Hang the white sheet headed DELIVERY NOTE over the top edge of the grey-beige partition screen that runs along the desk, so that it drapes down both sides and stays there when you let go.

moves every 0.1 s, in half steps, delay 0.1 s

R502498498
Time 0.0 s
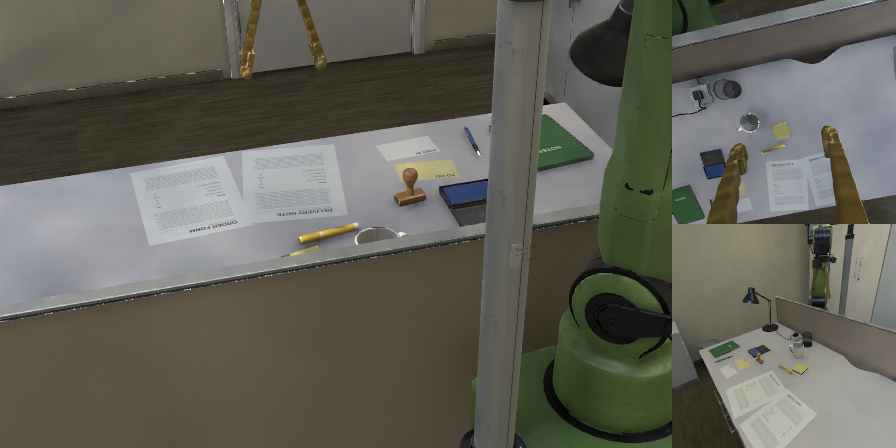C534 R472647576500600500403500476096e591568492

R499510510500496500500
R497526530500488500500
R495544553500480500500
R494556567500474500500
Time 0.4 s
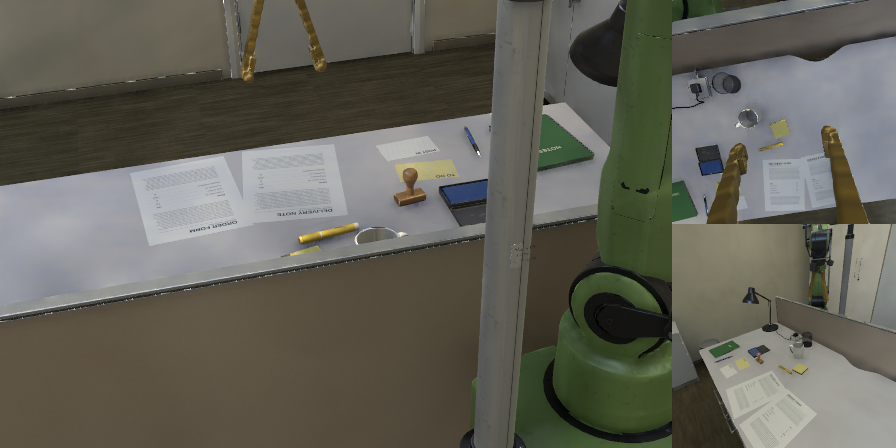C534 R472651581500600499405499470096e589568494

R495562575502472500500
R496564579502472500500
R496564579502470500500
R494564579502470500500
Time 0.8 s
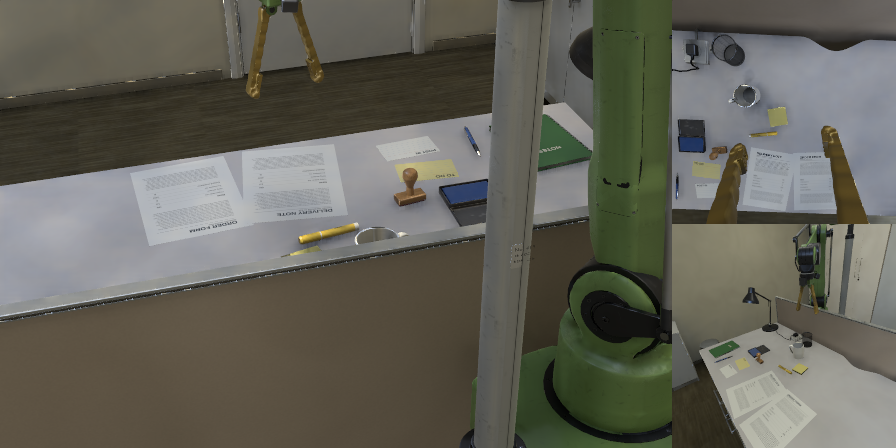C534 R471665598500600499413499450096e579569502

R493562577502470500500
R493562577502472500500
R494564579502472500500
R494564579502470500500
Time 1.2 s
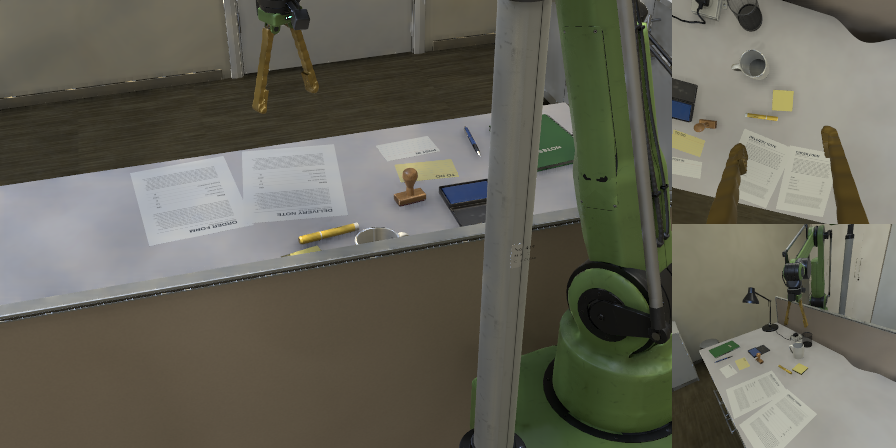C534 R470680616500600499426499432096e568572515

R494564579502470500500
R494564579502470500500
R494564579502472500500
R494564579502472500500
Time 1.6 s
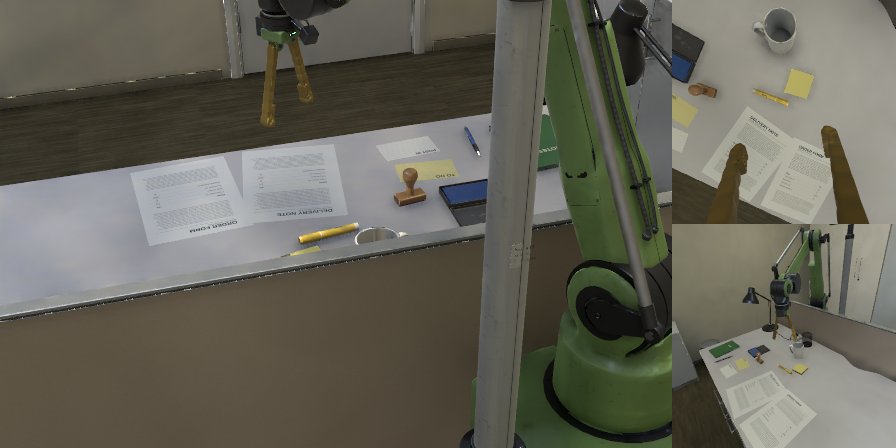C534 R468695634500600499444499417096e557578529

R495564577502470500500
R493564577500470500500
R493568577500472500500
R495570575502472500500
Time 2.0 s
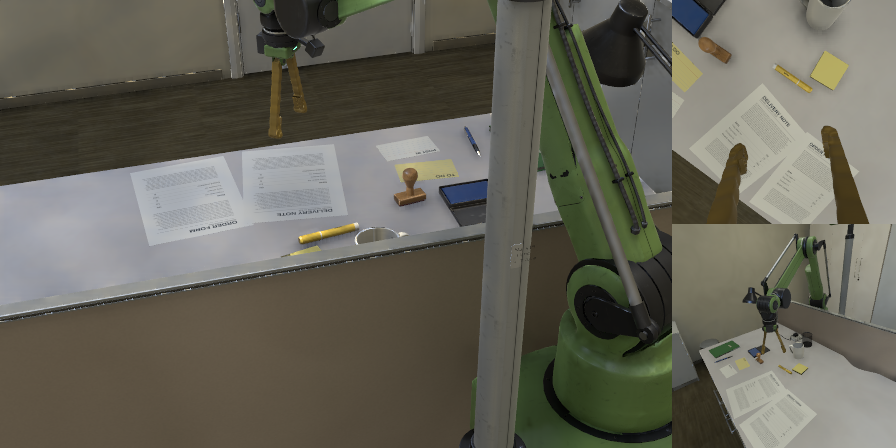C534 R467710652500600499464499407096e549587545

R495572569502470500500
R494574567502470500500
R494576567502470500500
R496576563502472500500
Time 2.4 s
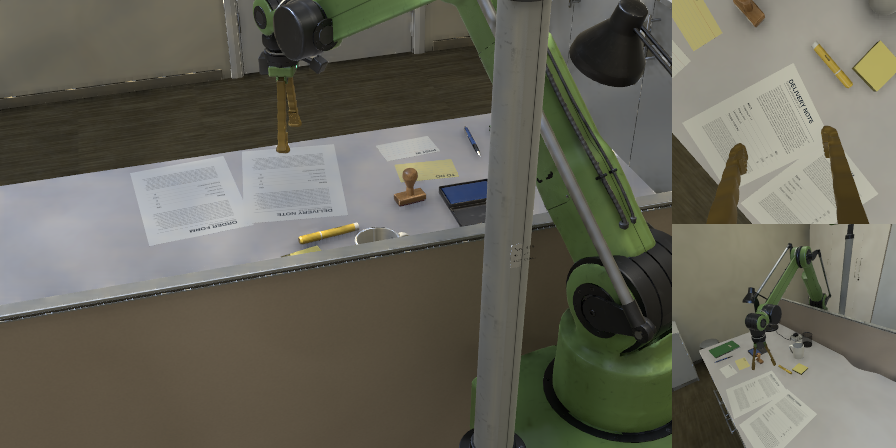C534 R466727668500600499486499401096e541599559

R496574559502474500500
R495566551502476502500
R496552541500480502500
R499542534500484500500
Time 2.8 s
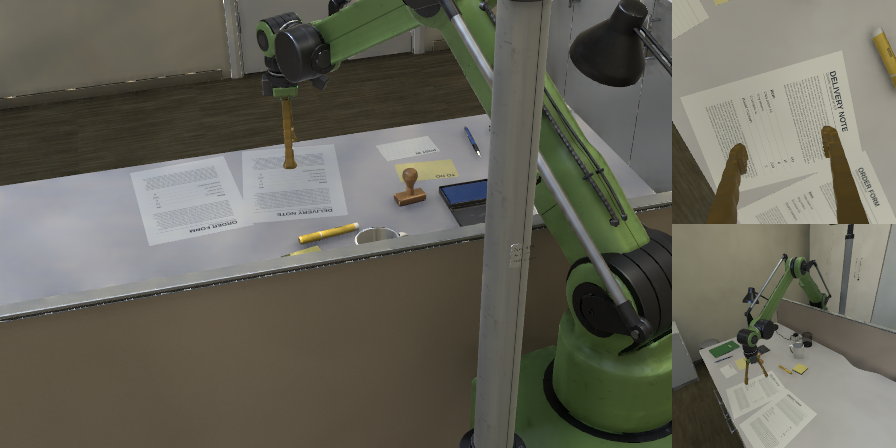C534 R465743680500600500506500400096e536613572

R500526522502490500500
R499508506
hold
hold
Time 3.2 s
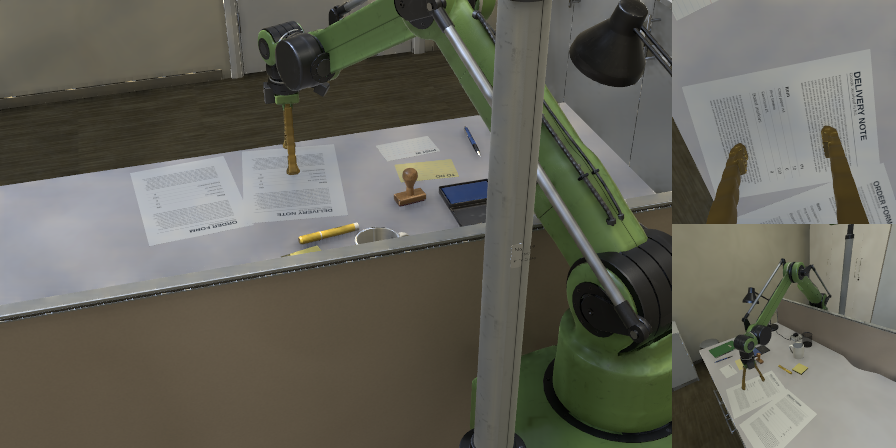C534 R464748684500600500512500401096e534619576

hold
hold
hold
R502494498
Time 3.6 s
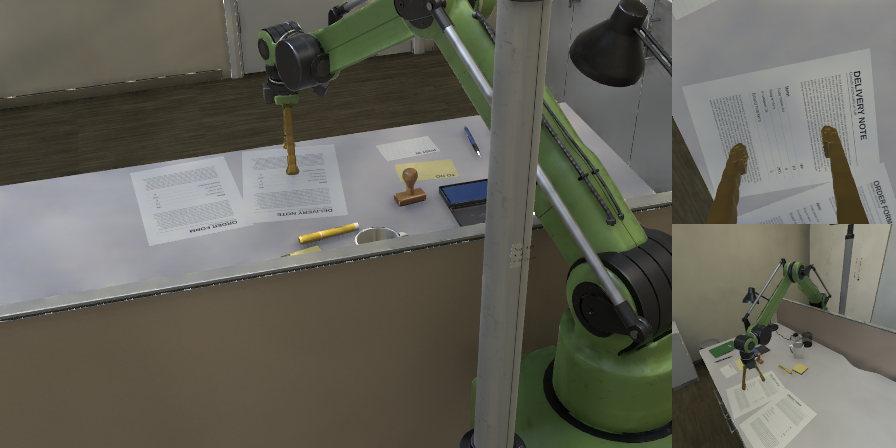C534 R464748684500600500512500401096e534619576

hold
hold
hold
R498522498
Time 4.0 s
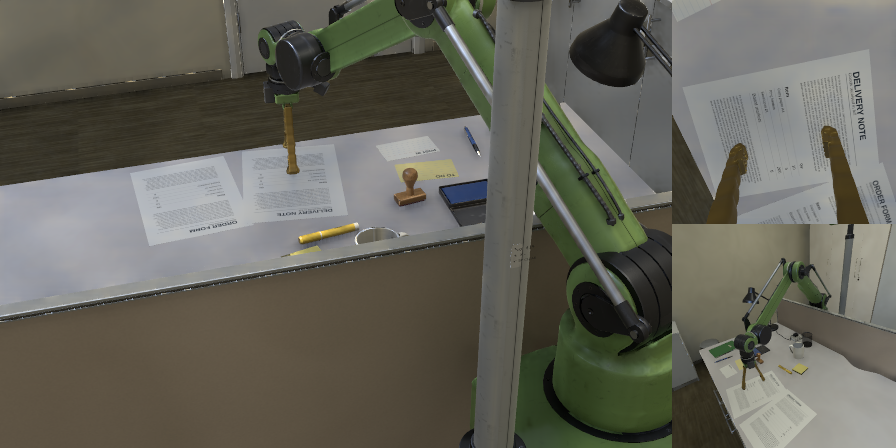C534 R465748684500600500512500401096e535618576

R496544498
R496554498500502500500
R498548498
R496538498
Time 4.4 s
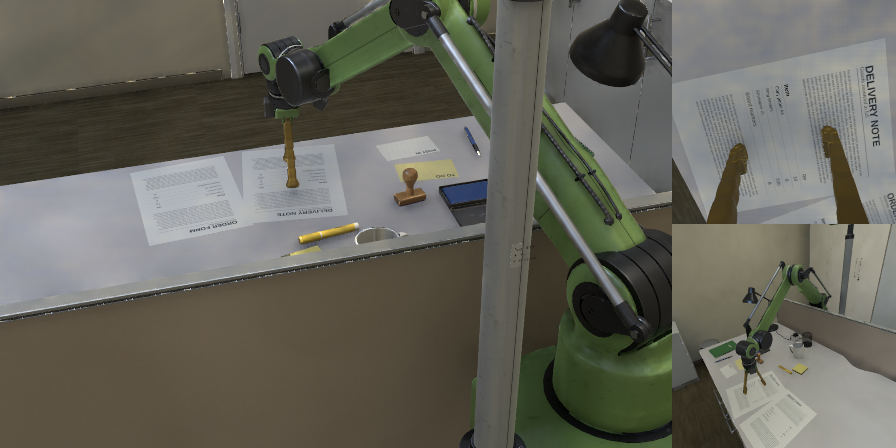C534 R464758684500600500511500401096e533622578

R498526498
R498518498
hold
R500518500
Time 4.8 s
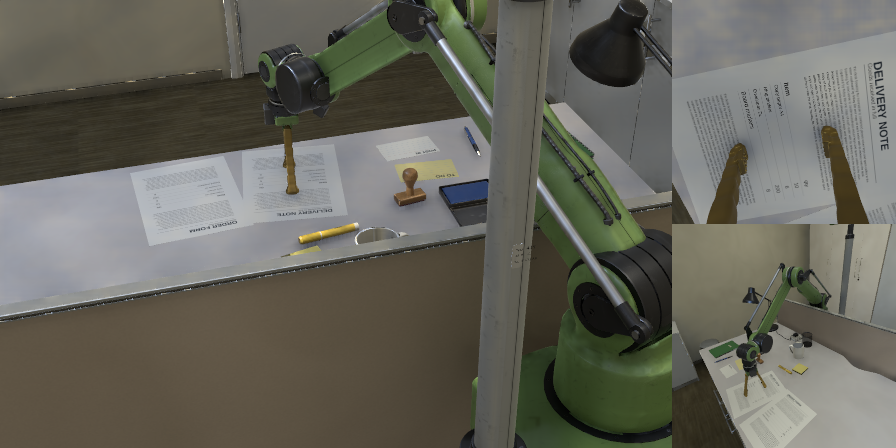C534 R464760684500600500511500401096e532625580

hold
R500518500500500500490
R500516500500500500490
R500514500500502500490
